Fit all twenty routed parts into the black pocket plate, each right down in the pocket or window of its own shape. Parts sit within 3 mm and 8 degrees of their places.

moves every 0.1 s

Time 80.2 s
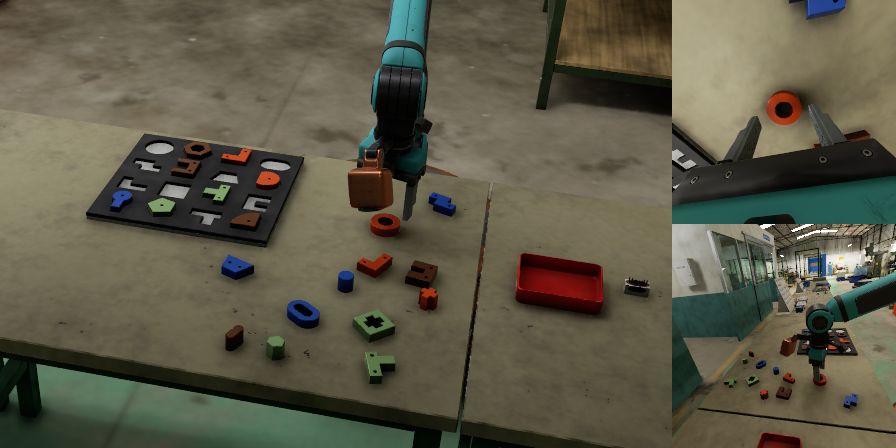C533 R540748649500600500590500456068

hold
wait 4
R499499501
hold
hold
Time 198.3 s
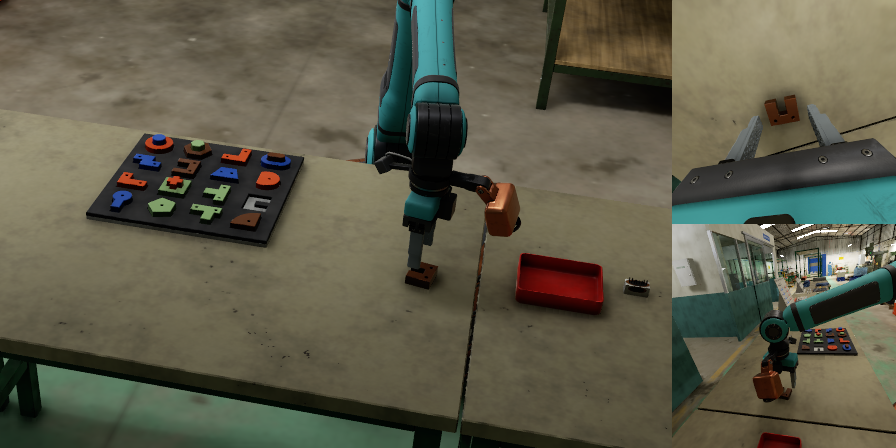C533 R553747614500600500533500594064

hold
R502503500500501500500
hold
hold
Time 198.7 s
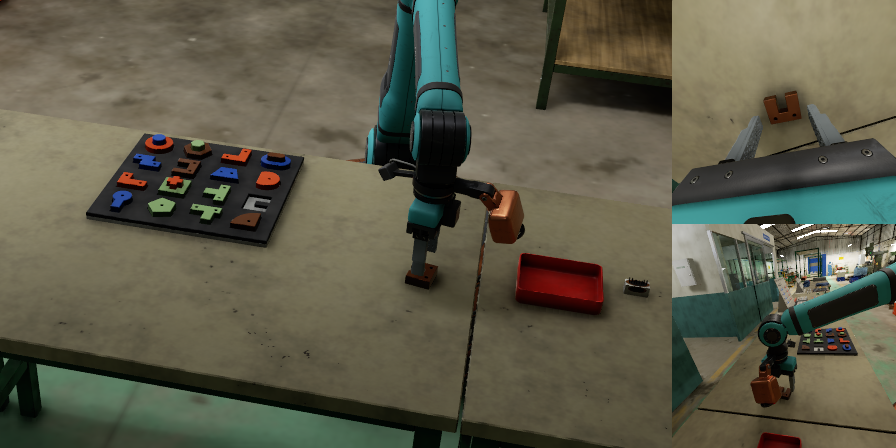C533 R554749613500600500534500594064

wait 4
R499499501
hold
hold
hold
R499502500
R499506500
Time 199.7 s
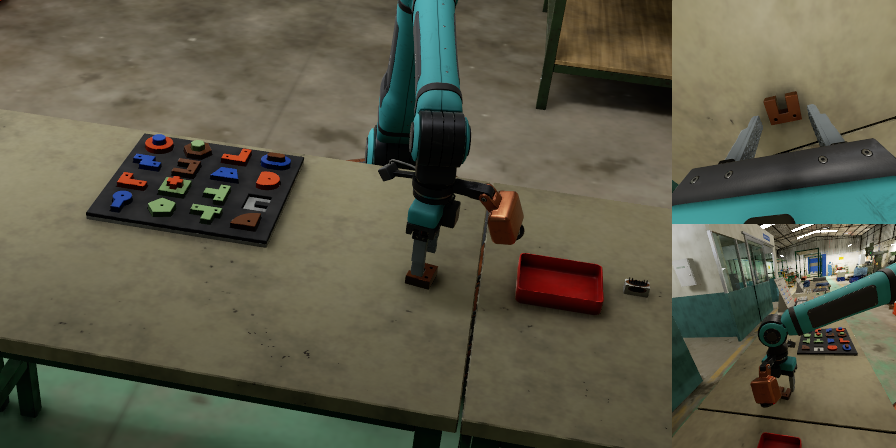C533 R554749613500600500534500594064

R499511500
R499513501
R500512501
R500510501
